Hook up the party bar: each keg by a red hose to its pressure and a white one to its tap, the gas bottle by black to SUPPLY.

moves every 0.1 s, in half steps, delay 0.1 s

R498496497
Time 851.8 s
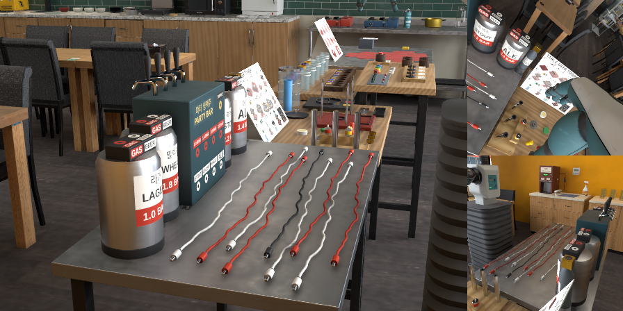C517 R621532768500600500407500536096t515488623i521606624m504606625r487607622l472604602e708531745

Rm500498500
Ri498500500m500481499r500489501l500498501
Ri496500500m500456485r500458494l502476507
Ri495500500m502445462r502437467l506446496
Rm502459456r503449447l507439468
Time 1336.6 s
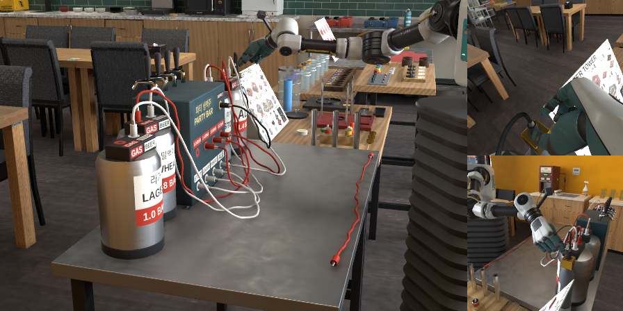C517 R508581800430571496491497600011t515528624i515566625m507543575r490540566l478539559e623560754

R542478484513504477500
R529484483511502481500
R513492487505500489500
R506498494
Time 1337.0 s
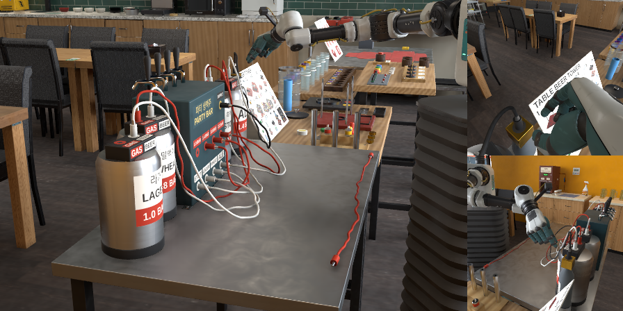C517 R514579797439579503493491599011t515528624i515566625m507543575r490540566l478539559e626546759

hold
hold
hold
hold
hold
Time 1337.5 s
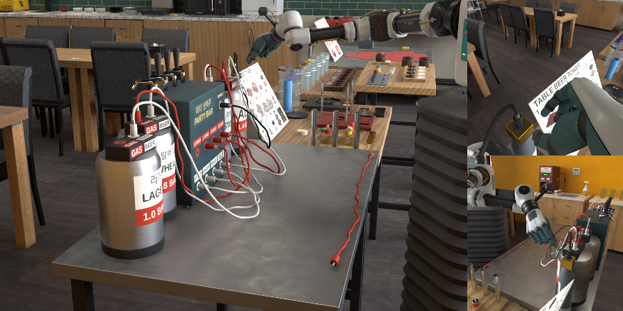C517 R514579798439579503492491599011t515528624i515566625m507543575r490540566l478539559e626547759

hold
R504498495
hold
hold
hold
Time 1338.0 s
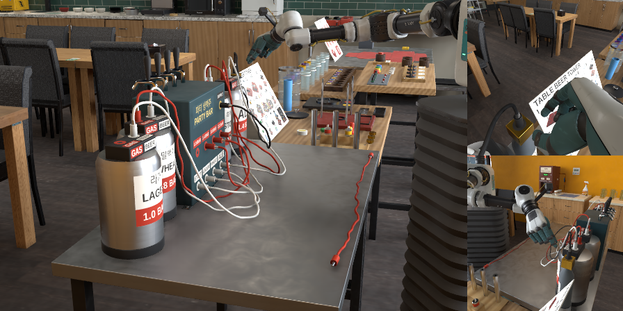C517 R514579797439579503492491599011t515528624i515566625m507543575r490540566l478539559e626547759

R514500478505502489500
R526504456510502479500e500508500
R539506428516502470500e502510499
R548508410520502465500e498550487
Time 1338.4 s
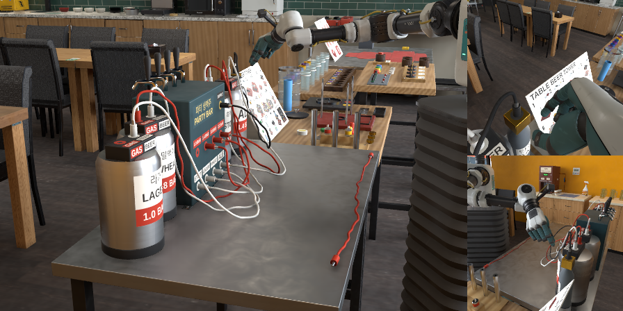C517 R518581789450586509492485599011t515528624i515566625m507543575r490540566l478539559e626548759

R554512394518496466500e497568485
R551518382514488467500e498578475
R547520379511480473500
R540534377504474478500
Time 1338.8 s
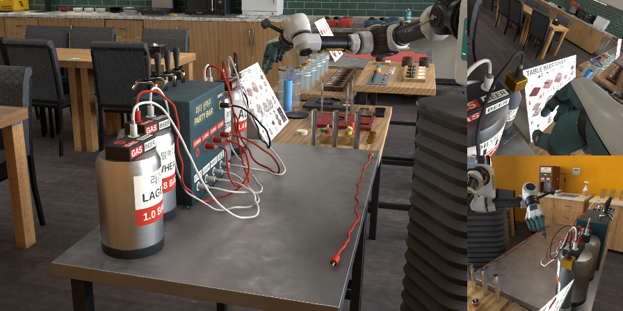C517 R529585766470594517480477595011t515528624i515566625m507543575r490540566l478539559e626562755

R534534376499468484500
R532538375494464487500
R533540377492462488500
R534540378489462491500
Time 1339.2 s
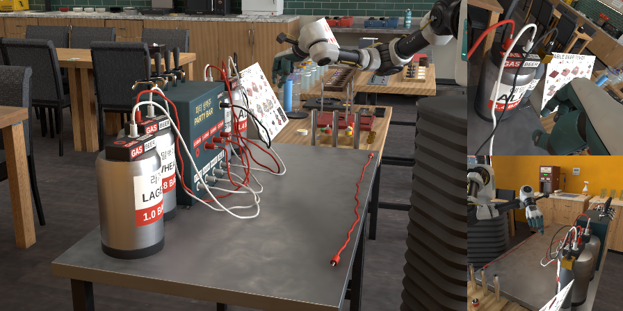C517 R537594740476597508455482588011t515528624i515566625m507543575r490540566l478539559e629578748

R533538381487462495500
R532536389485464496500
R527528412486470497500
R519516439490480499500
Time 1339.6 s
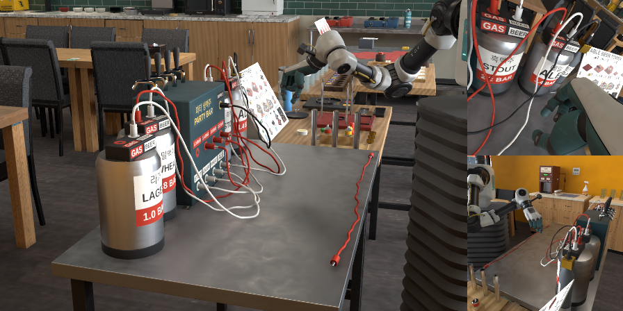C517 R544601717479598493434491575011t515528624i515566625m507543575r490540566l478539559e634592738

R509508467494490499500
R502502484497496499500
hold
hold
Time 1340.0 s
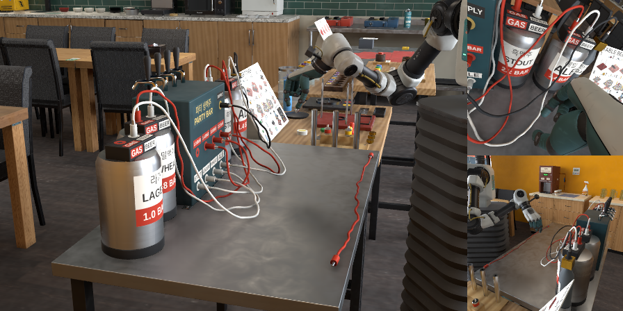C517 R545603713480597489430494572011t515528624i515566625m507543575r490540566l478539559e635594736

hold
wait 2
R497498495
hold
R498498497
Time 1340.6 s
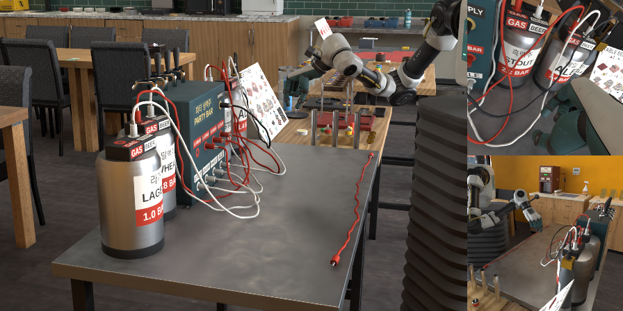C517 R545603713480597489431494572011t515528624i515566625m507543575r490540566l478539559e635595734

hold
hold
hold
R499498496 B501503499
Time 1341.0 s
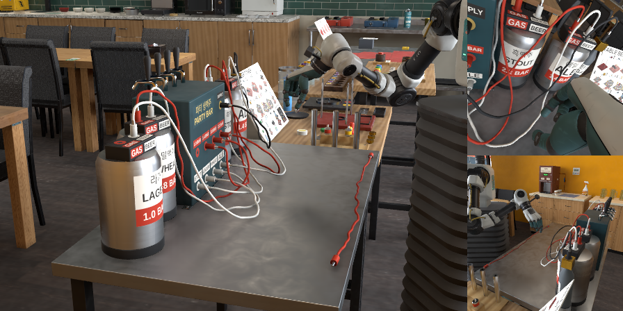C517 R545603713480597489431494572011t515528624i515566625m507543575r490540566l478539559e635595735

B504509496
B507517493
B510524490
B513531488
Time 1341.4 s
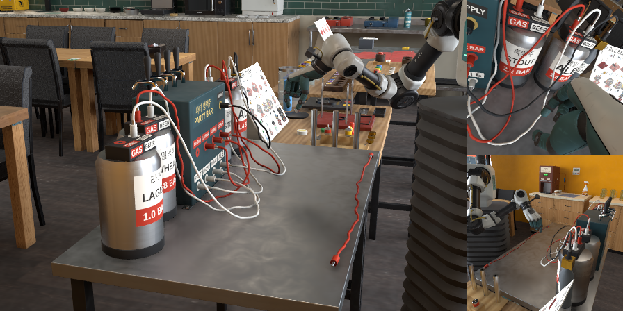C517 R546603709480597490432494573011t515528624i515566625m507543575r490540566l478539559e636596727

B515537485
B518543483
B520548481
B523552479
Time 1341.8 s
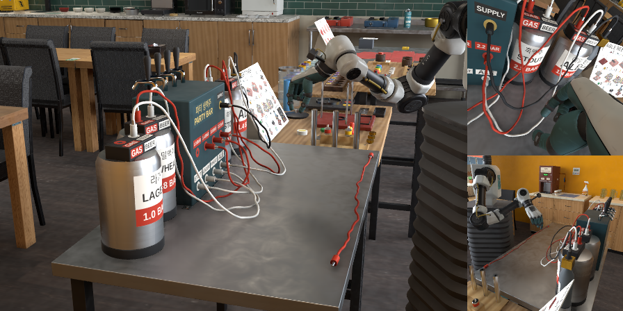C517 R547603695479597491436494576011t515528624i515566625m507543575r490540566l478539559e638596710

B524557477
B526561475
B527563474
B528564474
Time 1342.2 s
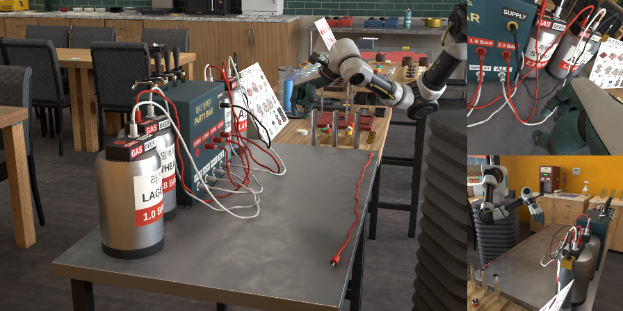C517 R547603676479597492441494581011t515528624i515566625m507543575r490540566l478539559e639596684

B528565473
B529565473
B528565474
B527564475
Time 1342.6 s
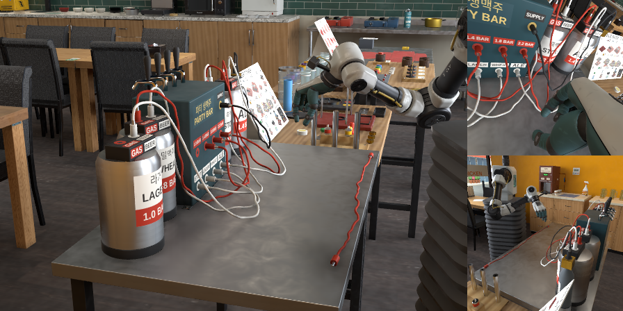C517 R545603656478597494448494585011t515528624i515566625m507543575r490540566l478539559e638595657

B526561475
B525558476
B524555477
B522550479
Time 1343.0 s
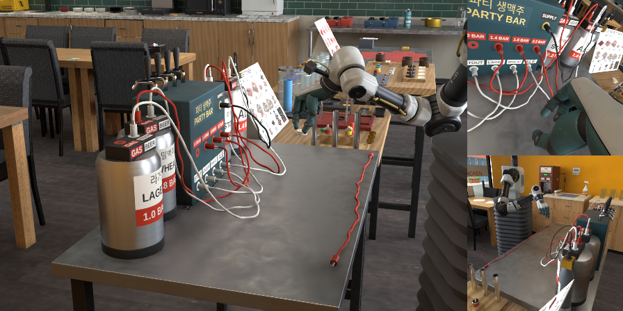C517 R542603637478597496455494589011t515528624i515566625m507543575r490540566l478539559e635595632

B519545482
B516539484
B514534486
B511527489
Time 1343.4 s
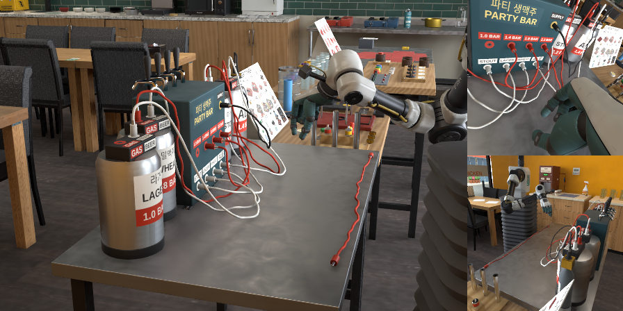C517 R539603624478597497459494591011t515528624i515566625m507543575r490540566l478539559e632595615

B508520492
B505513495
B503506498
hold
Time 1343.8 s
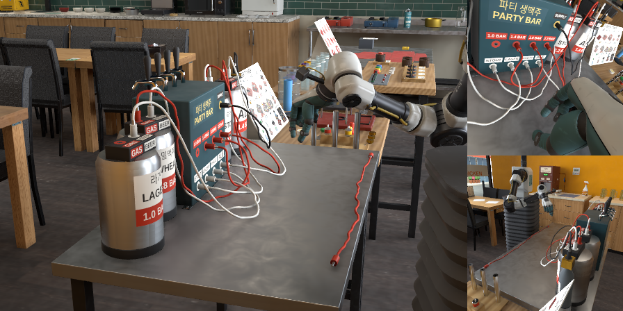C517 R538603620478597497461494592011t515528624i515566625m507543575r490540566l478539559e631595609

hold
hold
hold
hold
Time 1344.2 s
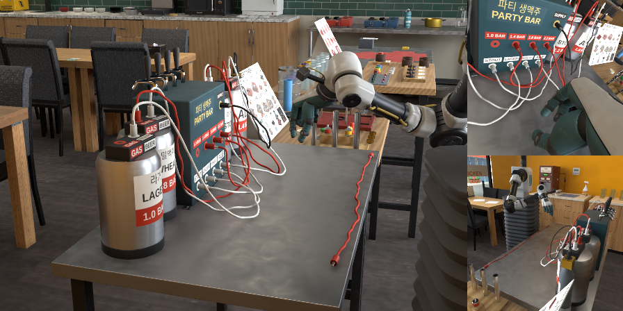C517 R538603620478597497461494592011t515528624i515566625m507543575r490540566l478539559e630595608

hold
hold
hold
R502506477498492501500
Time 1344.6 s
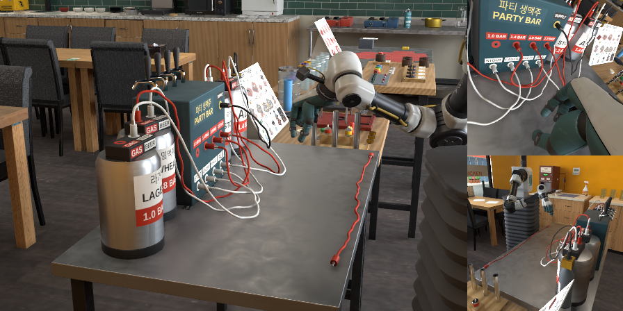C517 R538603620478597497461494592011t515528624i515566625m507543575r490540566l478539559e630595608

R503516450494482502500
R505530422488470503500
R509544402484460506500
R517556392482454505500
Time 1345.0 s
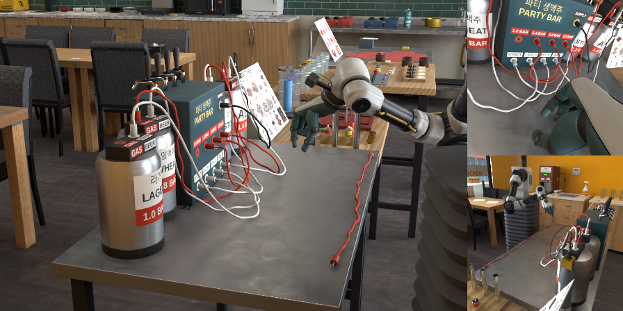C517 R540609605477596485443499582011t515528624i515566625m507543575r490540566l478539559e637600602

R521562392480454506500
R527570400477456508500
R533576406477456508500
R542582412475458510500
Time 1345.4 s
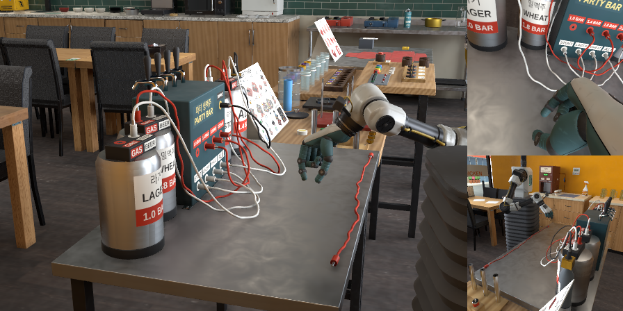C517 R546624583481591464419506558011t515528624i515566625m507543575r490540566l478539559e652603592

R546584418473464513500
R549584429473472518500
R545580441476478521500
R533566463482488519500
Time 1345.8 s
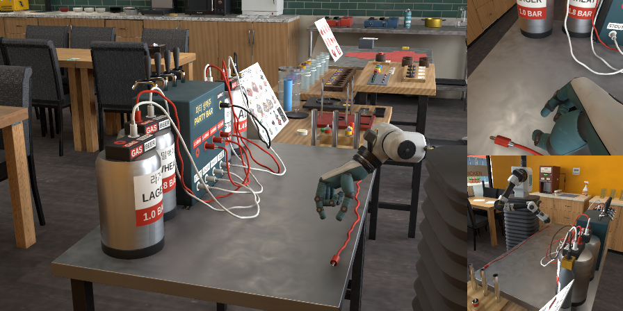C517 R556642567481580444407504537011t515528624i515566625m507543575r490540566l478539559e668600583

R518548483488496515500
R507526496493500507500
hold
R499500498
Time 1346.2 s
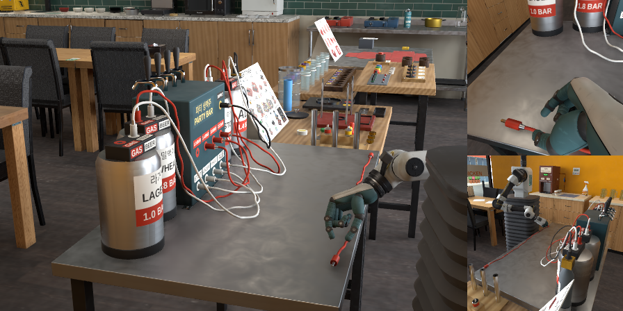C517 R558648565476575438407500536011t515528624i515566625m507543575r490540566l478539559e672599582

hold
R497498495
R491500480
R484502462500502500500
